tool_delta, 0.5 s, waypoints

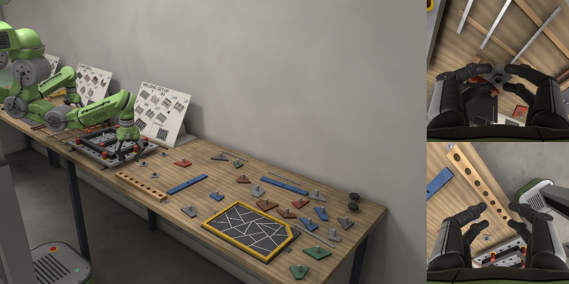R -350 719 1428, -1 100 0, -97 -1 -24, 37, tips 19 -27 147, 18 27 147, -18 26 146, -18 -26 146. L -800 771 2061, -1 100 1, -99 -1 14, 18, tips 19 17 131, 18 -17 130, -18 -16 130, -18 17 131. Base. Camera 873, 0 41 91, 100 0 0

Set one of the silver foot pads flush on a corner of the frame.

R500500500500500500499t500501500i500499500m500499500r500500500 L646404500500501483485t500493496i500513493m500513493r500486493 B500500500
